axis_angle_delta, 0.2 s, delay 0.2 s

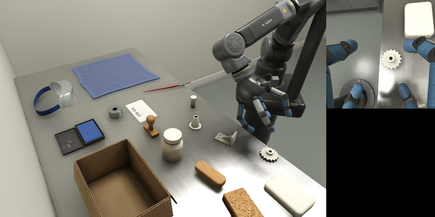R 121 551 115, -59 33 -74, 80 11 -59, 95, tips 0 -56 147, 56 0 146, 0 56 146, -56 0 146. Camera 314 1161 596, 17 -77 -61, -98 -21 -1

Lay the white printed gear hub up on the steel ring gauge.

position: -4.0 3.8 -2.6; rotation: 0.68 -0.18 0.71 15.7; gripper: 9.6; thumb: 0.0 0.0 0.0; index: -0.1 0.0 0.0; middle: 0.0 -0.1 0.0; ring: 0.1 0.0 0.0
